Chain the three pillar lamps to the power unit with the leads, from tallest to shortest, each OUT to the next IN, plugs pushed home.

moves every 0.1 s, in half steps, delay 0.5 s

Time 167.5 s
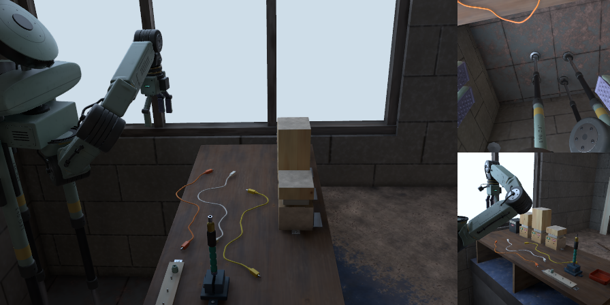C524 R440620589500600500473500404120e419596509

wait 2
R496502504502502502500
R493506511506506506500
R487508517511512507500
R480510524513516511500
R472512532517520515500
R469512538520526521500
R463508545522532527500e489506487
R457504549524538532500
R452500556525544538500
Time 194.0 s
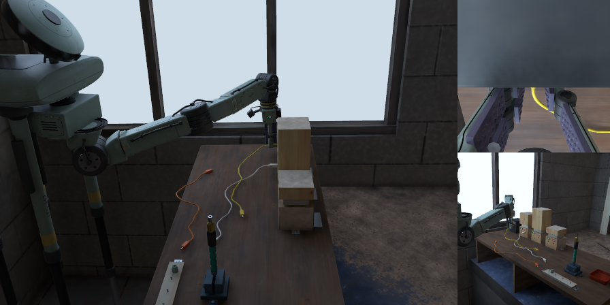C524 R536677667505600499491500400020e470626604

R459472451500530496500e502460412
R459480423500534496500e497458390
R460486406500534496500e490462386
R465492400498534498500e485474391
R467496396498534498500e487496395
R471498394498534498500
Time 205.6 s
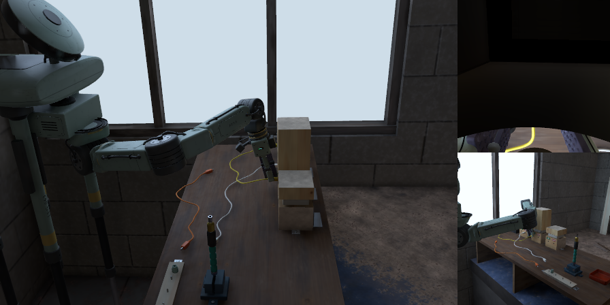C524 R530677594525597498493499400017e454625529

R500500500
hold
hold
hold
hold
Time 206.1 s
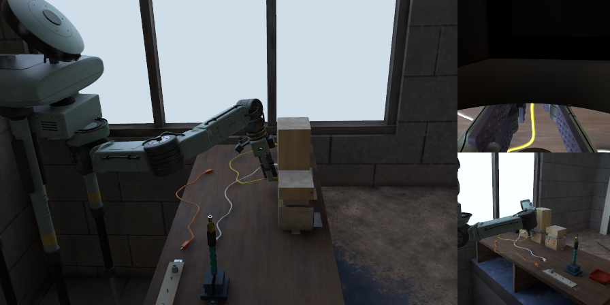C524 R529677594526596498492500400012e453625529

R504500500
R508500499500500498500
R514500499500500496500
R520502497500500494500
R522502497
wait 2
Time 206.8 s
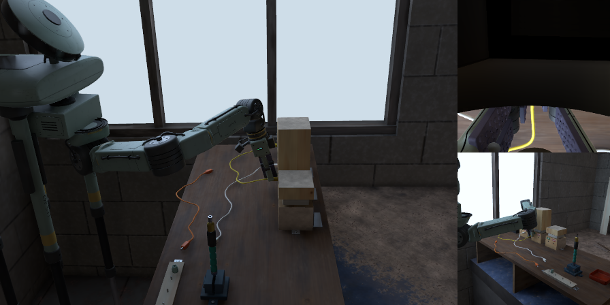C524 R529677594526597498493500400011e453625529

R522502497
R526502496499502492500e500496502
Re500496502
hold
hold
R512502497502502496500
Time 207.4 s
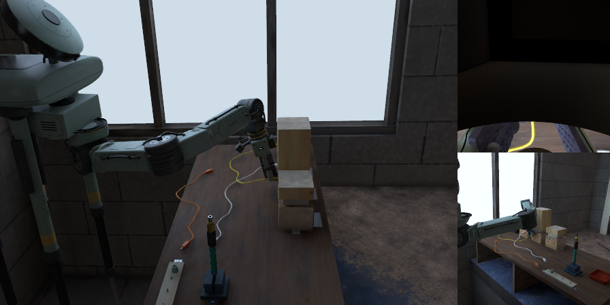C524 R530677594526597498493500400011e453625529

R500500500502502498500
R498500500
R498500500500500500500
hold
hold
R500500500500500500510
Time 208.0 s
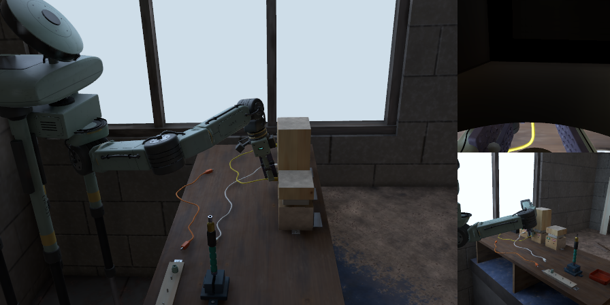C524 R530677594526597498493500400011e453625529

R500500500500500500509
hold
hold
hold
hold
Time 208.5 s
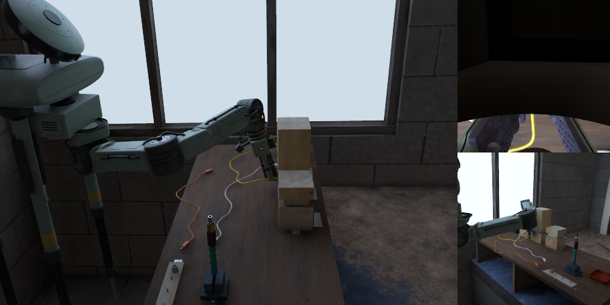C524 R530677594526596498493500400011e453625529

R488482501500508500510
R474466500500516500500e488472497
R459464489500524500500e479466489
R450472475500532502500e473470482
R451482463500536502500e468476476
R451488457500536500500e464480472
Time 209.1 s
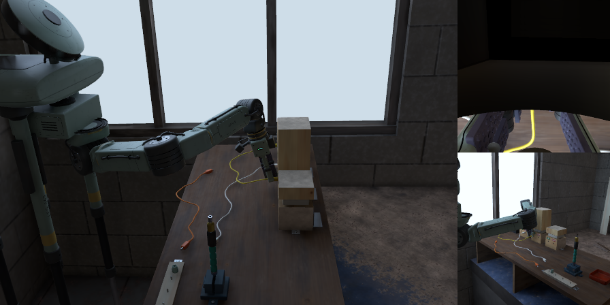C524 R530677594526596498493500400020e453625529

R453492453500536500500e462484470
R455496451500536502500e462486470
R454498449500536502500e460486471
R456498449500536502500e460486473
R456498449500536500500
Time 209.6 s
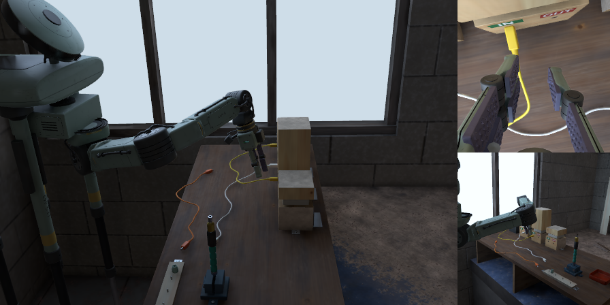C524 R519669590525597492468500405031e447617525

R456500447500536500500
R458502449500536502500
R458502447500538502500e457488481
R458502447498536502500e455486481
R458502447498536500500e455490481
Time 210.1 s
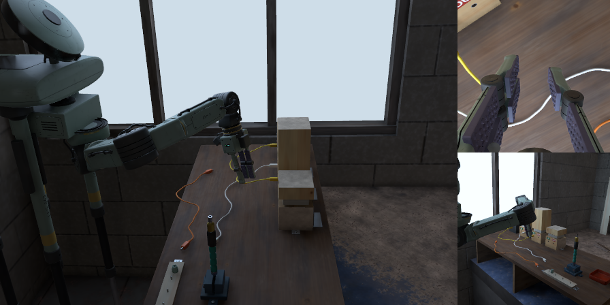C524 R506668576521597484439500421031e436613517

R458502447500538500500e453492479
R458504447500536502500e455494481
R458504445500536502500e453494483
R460504447500536500500
R460504447500536500500
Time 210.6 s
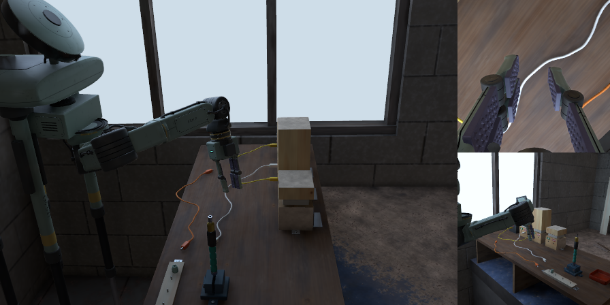C524 R495668562514597478416500446031e424611510

R458506447500538500500
R458508447500538502500
R460508447500536502500e453496491
R460510445498536500500e451494493
R460512447498536500500e453498493
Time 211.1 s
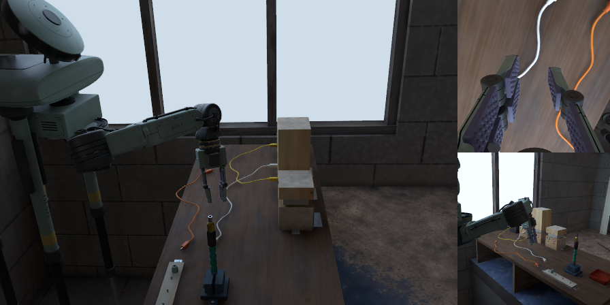C524 R484669547506597475402500478031e410610505

R462514448500536500500e455504493
R465516450500534500500e460504495
R471518460500530500500
R480518473500524500500
R491512487500514502500
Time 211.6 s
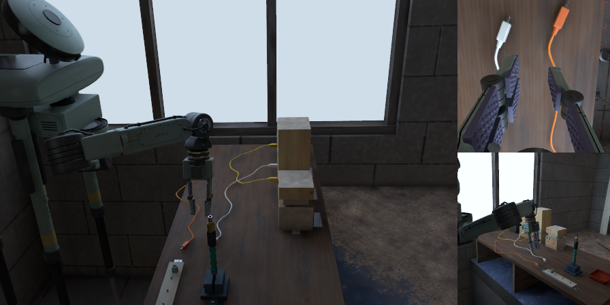C524 R472671532497597474401500513031e397609502

hold
R500500500
hold
R500504500
R502520498500504500500
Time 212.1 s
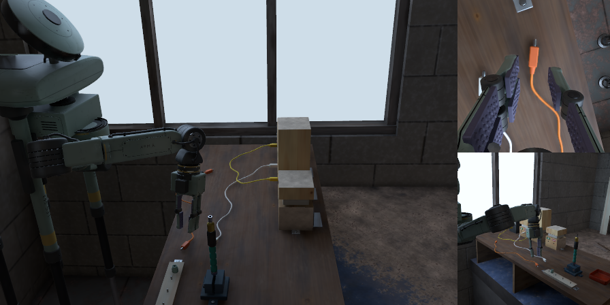C524 R464676521490597477409500542031e387611500

R504538498500506500500
R504544498500506498500
R502540498500506498470
R500526498500504500500
R500514500
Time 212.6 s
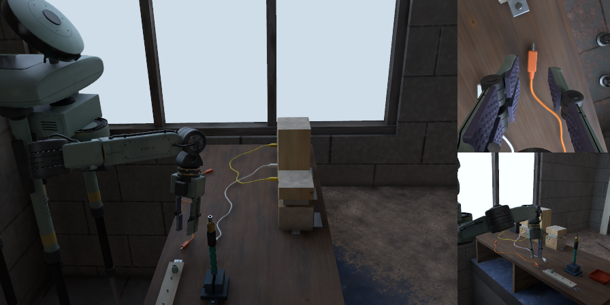C524 R464677520488597477410500544031e387611500

hold
hold
hold
hold
hold
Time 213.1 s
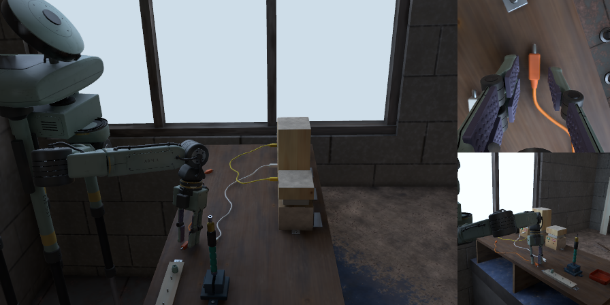C524 R464686520487597478412500548031e389616498

hold
hold
R500486500500494500500e496486506
R502468502500486500500
R509458513500476500500
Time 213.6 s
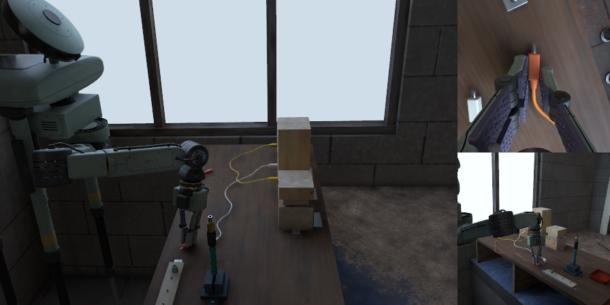C524 R464687520488597478412500548012e389616498

R518456525500466500500
R526466536498462500500
R531474544500462500500
R533482548500464500500
R535486548500464500500e541494507
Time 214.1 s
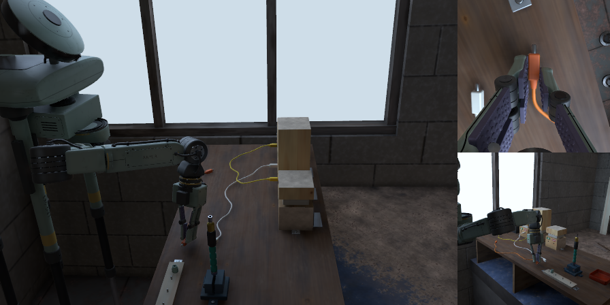C524 R465682520489597477409500542011e388614499

R537490548500462500500e541494509
R537490550500462500500
R535492548500464500500
R537494548502462500500
R537496548502462500500
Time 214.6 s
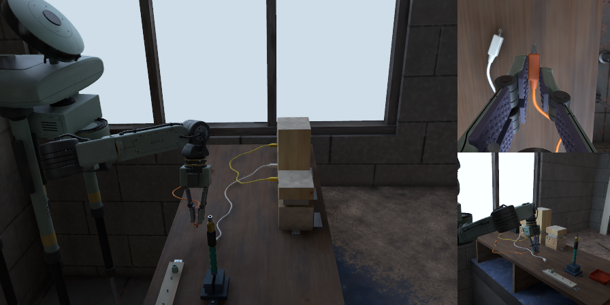C524 R472675531498597474400500509011e395612500

R537498548500462500500e541502511
R539498547500462500500e541500513
R539498547500464500500
R539500547502462500500
R539500547500462498500
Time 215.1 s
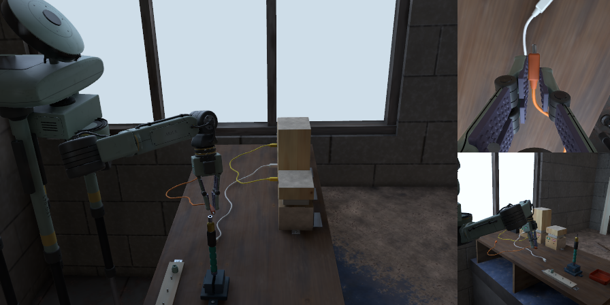C524 R482672544507597475404500473011e407612503

R539500545500464498500
R539502547500462500500
R541504547502462500500e539510517
R543504545500462500500e537506520
R543504543500462498500
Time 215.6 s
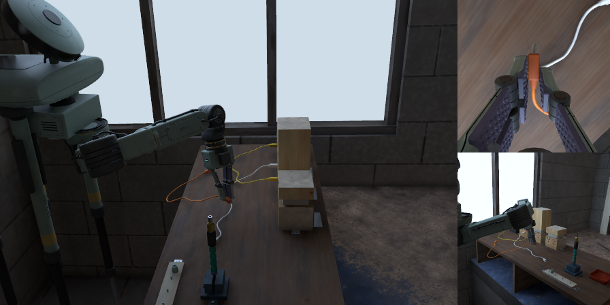C524 R493672557515597479419500441011e418614506

R543506543500462498500
R545506541502462500500
R547508539500462500500
R548512533500464500500
R548514529500464500500e529516518
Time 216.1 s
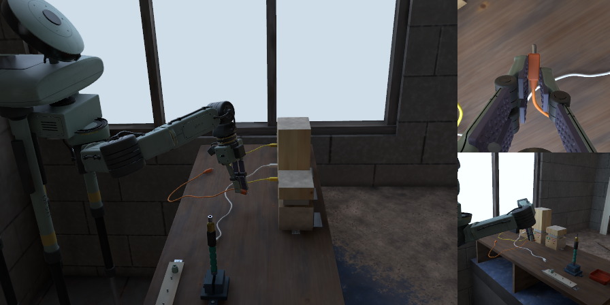C524 R504673570521597485445499417011e429616511

R541512517500468498500
R531510508500476498500
R516506503502486500500
hold
R500500500500500498500
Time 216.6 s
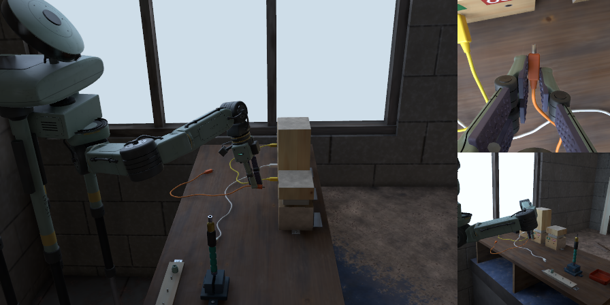C524 R517675580524597494477500403011e440622517

hold
hold
R506498498
R512496497500500502500
R514498497
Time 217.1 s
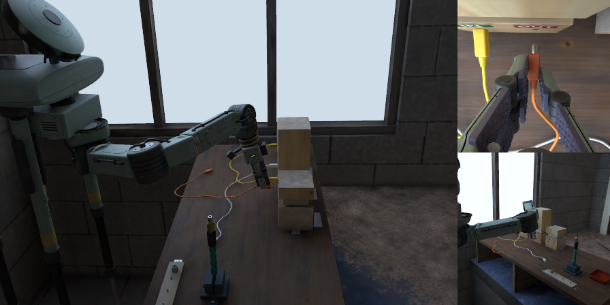C524 R522677582525597498492500400011e444625519

R512500499500500500500
R512500499
R512500499500500498500
R514500499
R516500499500500498500
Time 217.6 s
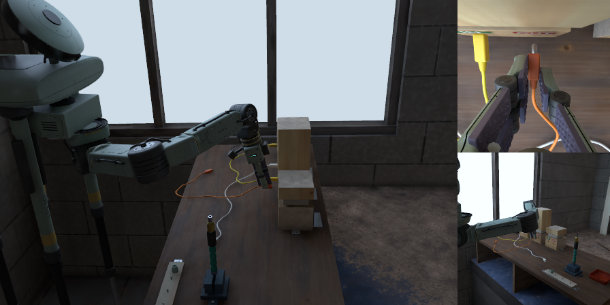C524 R524677581525597498492500400011e444625519

R522500497500500496500
R524500496500500494500
R520500497
hold
hold
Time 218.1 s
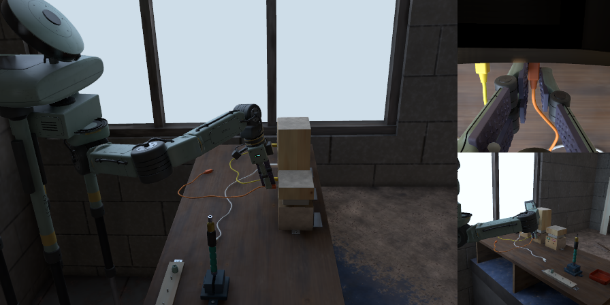C524 R527677581525597498492500400011e446626520

R506500498500502496500e496492498
R498498498500502500500
R496498498
R498498500500500500500
R498498500
hold
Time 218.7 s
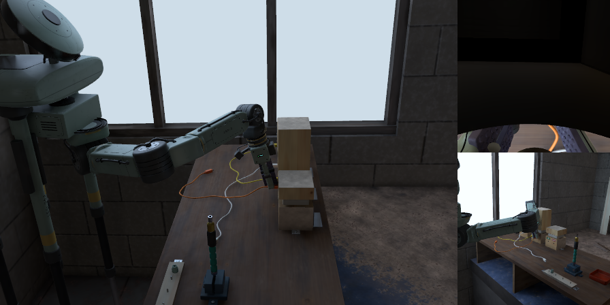C524 R529677581525597498492500400011e447626521

R498498500500500500510
R498498498500500500509
hold
hold
hold
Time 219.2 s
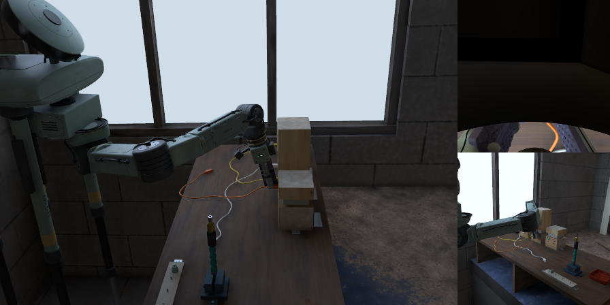C524 R529677581525597498492500400011e447625521

hold
R488482503500494500510
R474466506500486500500
R455462517500482500500
R440470532500478500500e479482487
R429480549500476500500e481480491
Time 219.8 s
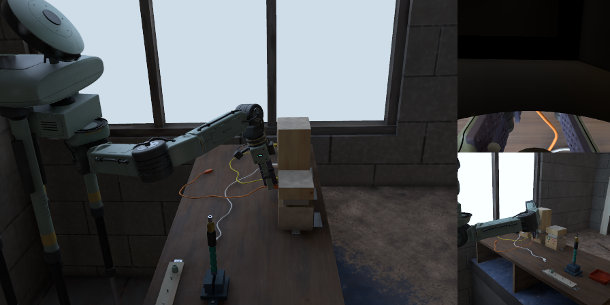C524 R528677581526597498492500400020e446625521

R424486561500476502500
R424494567500478502500
R428498569500478502500
R429502571500476502500e511494511
R429504573500476500500e513490515
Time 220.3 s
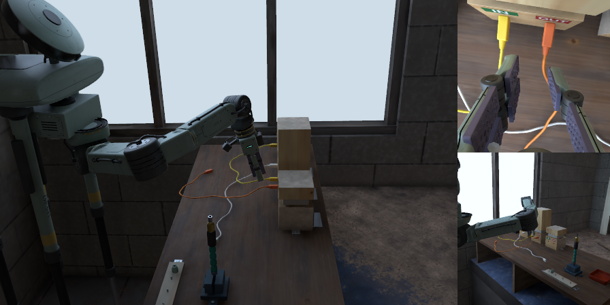C524 R518669586526596502507500400030e442622518

R429506573500476500500e517492519
R429510573500476502500e524498524
R431514575502476502500e528500530
R435516573502476502500e530498534
R440520566500478500500
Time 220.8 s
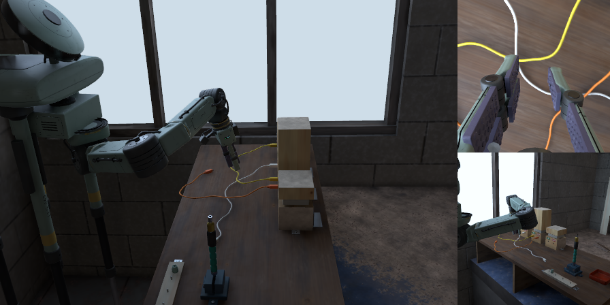C524 R498668604525597507529499404031e442620519

R450522555500478500500
R465524540502476502500
R478522526502478502500
R491514511500486500500
R498504502
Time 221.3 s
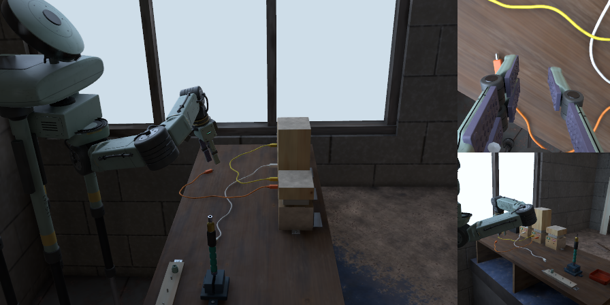C524 R479671624523597512549500413031e449618526

R500500500
hold
R500502500
R500520500500504500500
R498538500500508500500
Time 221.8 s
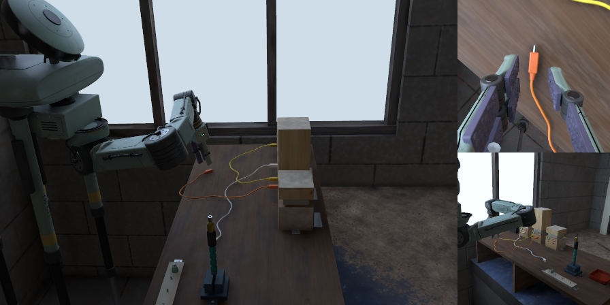C524 R472676632520597516563499422030e454621532

R498544500500510502500e504506504
R498538502502510500470e504506504
R498526500500508500500
R500514500
R502506500
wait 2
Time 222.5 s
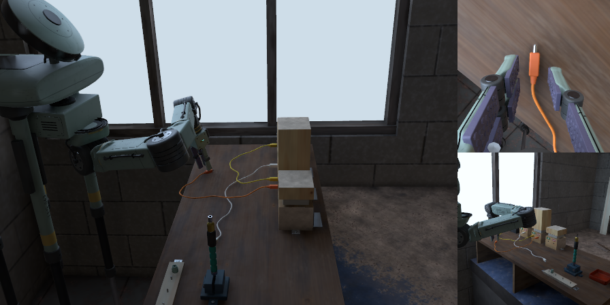C524 R472683632521597515559500419031e455623532

R500486500500506500500
R504468500500514500500
R518450501500520498500
R536444504500524500500
R563452506500526500500e504470524
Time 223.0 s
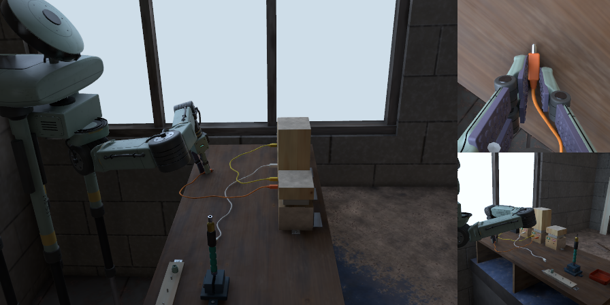C524 R471687632521597514556500417012e456624533

R581468509500524500500e508478528
R593480510500524500500e514488533
R597488508500526498500e518496535
R597496506500526498500e520500537
R595502506500526498500e523506539
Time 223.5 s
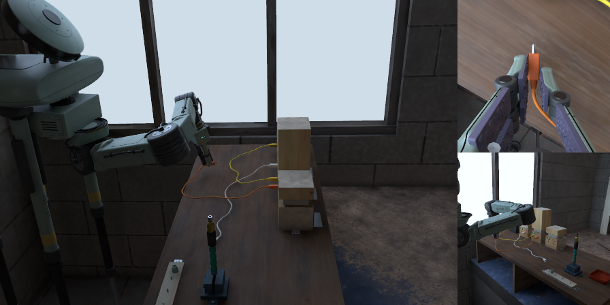C524 R476677632523597511544500410011e456619535

R597508506500526498500e523508541
R594512504500526498500e523510545
R584516502500526498500e521512541
R568518499500524498500e516512535
R550516499500524498500
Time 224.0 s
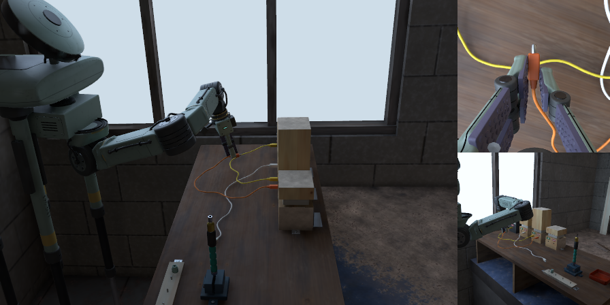C524 R500672634524597505521500402011e460616544

R532512498500522498500
R516506499500514498500
hold
hold
hold
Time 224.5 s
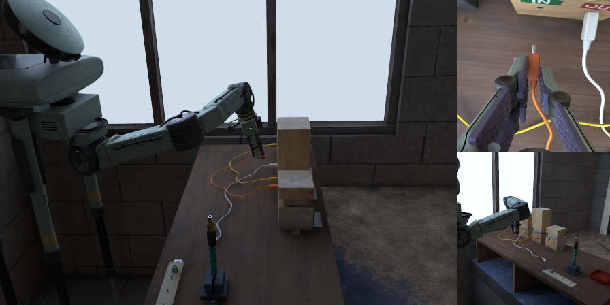C524 R523675635524597499497500400011e466619556

R504500498500494500500
R508500497500490500500
R510500497
R512500499
R512500499500498498500
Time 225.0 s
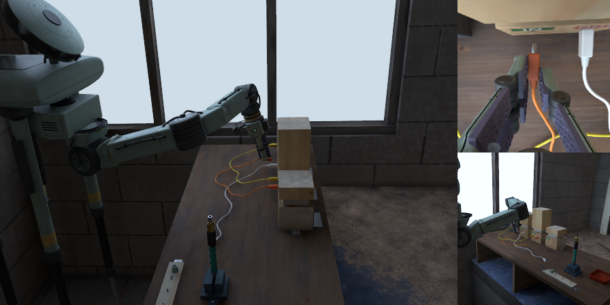C524 R527677635525597496486500401011e467620559

R512502499
R514502499500500498500
R516500499
R522500499500500496500
R526500496500500494500
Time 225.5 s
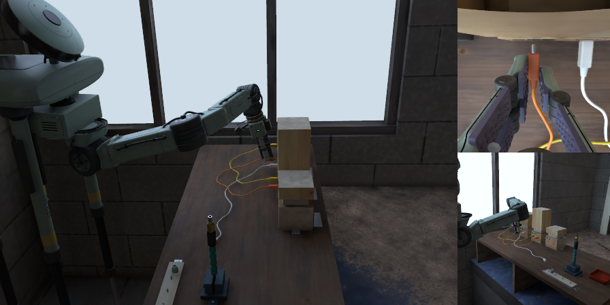C524 R530677634525597497491500400011e467621559

hold
R516500497
hold
hold
R506500500502502498500e498492498
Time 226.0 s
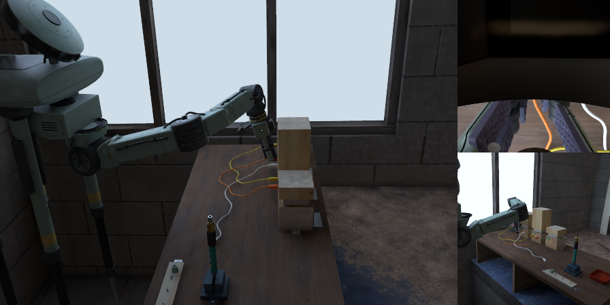C524 R533677634526597497492499400012e468622560

R500498500502502500500
R498498500
hold
hold
R498498500500500502510
R498498500500500502509
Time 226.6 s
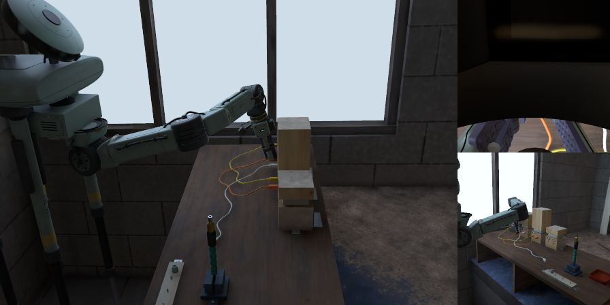C524 R533677634526597498492500400011e468622560

hold
R500500500
hold
hold
R488484501500508500510
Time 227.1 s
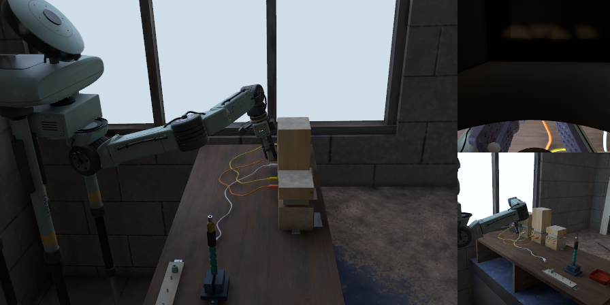C524 R533677634525597498491500400013e468621560

R474468498500512500500
R457462483500510498500
R443472464500506500500
R436482444e473502430
R435488430500502502500e469510420
R437492422500504500500
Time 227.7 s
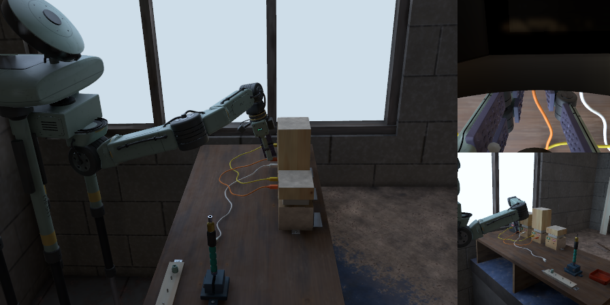C524 R531675634525597497488500401023e468621560

R435496420
R435498420498502502500
R439500420e441496426
R440500418498504502500
R438500416
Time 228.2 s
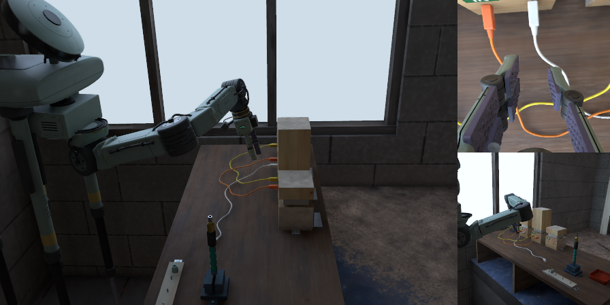C524 R516668621526597496483501401031e461618545

R438502414500502502500
R440504416500502502500e417512431
R440504414500504502500e412514436
R440504418e408512444
R440506416500502502500e396506449
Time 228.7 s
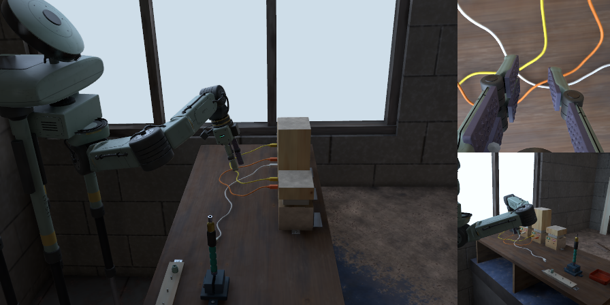C524 R499668599526596495481500402031e446618524

R440506416498502502500e393508455
R442506416498504502500e395524461
R444508416e393538465
R442508416500502502500e390540473
R442508418500504502500e391538483
